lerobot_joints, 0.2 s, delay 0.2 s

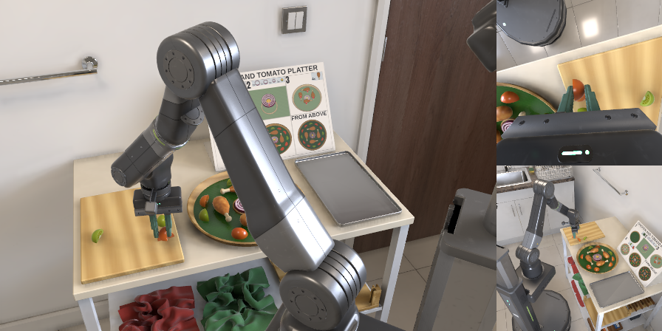R joints 6 42 94 0 44 48, 519 -110 73, 0 1 -100, 81 59 1, 20. Torso joints 454. Base. Camera -109 560 866, 41 -72 -56, -87 -49 -1
{"j1.pos": 5.7, "j2.pos": 41.7, "j3.pos": 93.7, "j4.pos": 0.5, "j5.pos": 44.3, "j6.pos": 47.6, "grip.pos": 19, "t1.pos": 454.3, "forward.pos": 0.0, "left.pos": 0.0, "turn_left.pos": 0.0}

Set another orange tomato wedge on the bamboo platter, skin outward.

{"j1.pos": 17.5, "j2.pos": 40.9, "j3.pos": 96.4, "j4.pos": 0.2, "j5.pos": 42.8, "j6.pos": 7.5, "grip.pos": 15, "t1.pos": 454.3, "forward.pos": 0.0, "left.pos": 0.0, "turn_left.pos": 0.0}
